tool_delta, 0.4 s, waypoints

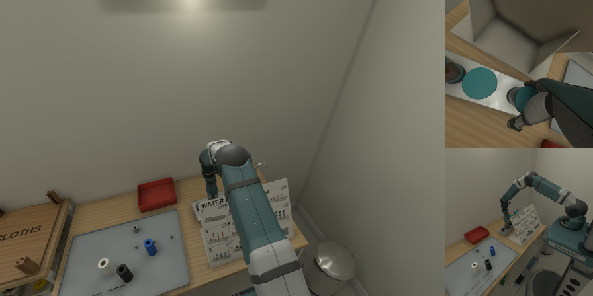R -51 808 684, -5 80 60, 7 60 -80, 96, tips 12 27 127, 25 133 108, 4 145 110. Base. Camera 940, 0 62 78, 100 0 0

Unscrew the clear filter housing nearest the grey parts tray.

R521503487500549565500t499494501i500503497m500500500 B500500500
